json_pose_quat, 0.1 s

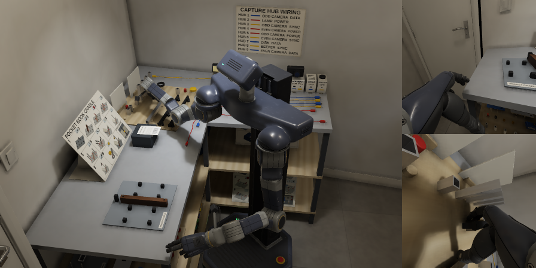R 23 -880 28, -50 -4 -87, -2 -100 5, 72, tips 15 4 124, 24 91 125, 6 91 125, -10 40 66, -22 39 59. L 501 173 37, 15 -57 -80, -95 15 -28, 96, tips 15 12 123, 23 -106 124, 6 -106 125, -10 -40 66, -21 -39 60. Base. Camera 925 1011 1260, -44 -67 -60, -82 57 -5
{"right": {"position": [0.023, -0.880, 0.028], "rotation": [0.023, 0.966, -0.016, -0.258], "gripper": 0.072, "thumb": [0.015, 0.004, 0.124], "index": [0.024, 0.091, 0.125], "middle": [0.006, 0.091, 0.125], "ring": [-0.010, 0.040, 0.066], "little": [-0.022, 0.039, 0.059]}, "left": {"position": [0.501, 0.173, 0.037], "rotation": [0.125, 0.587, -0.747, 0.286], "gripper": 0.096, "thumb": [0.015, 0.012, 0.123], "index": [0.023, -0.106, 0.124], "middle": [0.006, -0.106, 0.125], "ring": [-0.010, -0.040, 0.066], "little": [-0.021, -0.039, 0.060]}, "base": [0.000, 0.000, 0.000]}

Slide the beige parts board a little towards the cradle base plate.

{"right": {"position": [0.023, -0.868, 0.028], "rotation": [0.020, 0.966, -0.016, -0.258], "gripper": 0.055, "index": [0.022, 0.082, 0.125], "middle": [0.007, 0.081, 0.124], "ring": [-0.010, 0.040, 0.065], "little": [-0.022, 0.039, 0.060]}, "left": {"position": [0.501, 0.174, 0.037], "rotation": [0.126, 0.587, -0.747, 0.286], "ring": [-0.010, -0.041, 0.066], "little": [-0.021, -0.039, 0.061]}}
